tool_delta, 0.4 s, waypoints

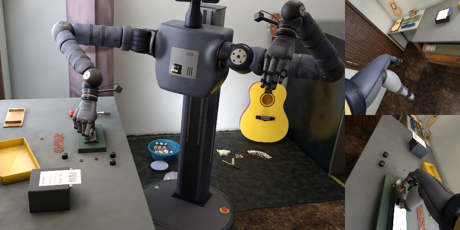R -262 706 1365, 0 100 0, -11 0 -99, 9, tips 18 29 107, 18 63 107, 6 44 66, -10 42 58, -22 41 53. L 325 394 1217, 0 100 0, 45 0 89, 96, tips 15 12 123, 21 -106 124, 4 -106 125, -13 -107 122, -28 -104 102. Camera 740, 2 40 92, 100 -6 0

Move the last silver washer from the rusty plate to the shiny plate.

R500507468500500495501t500500500i499501501m500499505r500499503l501499503 L500500500500500500500
